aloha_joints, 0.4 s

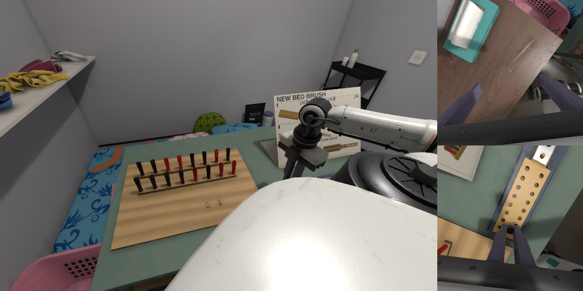R joints 97 132 -104 125 -98 85 -72, 156 -533 844, 1 1 -100, -91 41 0, 15. L joints -42 130 44 82 119 -88 20, 491 385 1043, 0 0 -100, 0 -100 0, 128. Torso joints 331. Base. Head -55 38. Camera 119 -71 1313, 45 -65 -62, -82 -57 0
[-0.738, 2.271, 0.759, 1.434, 2.079, -1.539, 0.341, 1.00, 1.688, 2.302, -1.808, 2.184, -1.714, 1.489, -1.248, 0.12, 0.331, 0.000, 0.000, 0.000, -0.960, 0.664]

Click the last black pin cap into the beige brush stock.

[-0.737, 2.272, 0.760, 1.432, 2.079, -1.540, 0.341, 1.00, 1.666, 2.428, -1.725, 1.914, -1.669, 1.507, -1.451, 0.00, 0.331, 0.000, 0.000, 0.000, -0.960, 0.664]
